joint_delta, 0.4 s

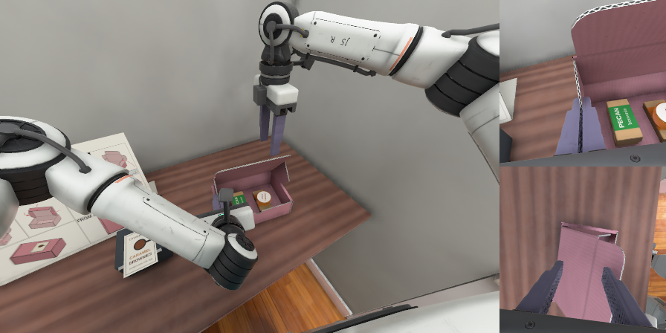R joints 108 29 -94 78 -75 98 -47, 521 -160 263, 0 -1 -100, -99 -12 0, 62. L joints 95 -1 -122 118 -146 101 134, 468 8 124, 86 9 -50, 9 -100 -2, 2. Torso joints 366. Base. Head -13 43. Camera 150 -18 540, 71 -16 -68, -22 -97 0

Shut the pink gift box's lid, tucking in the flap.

R479521495592489466566503 L501509504498510482491498 B500500500
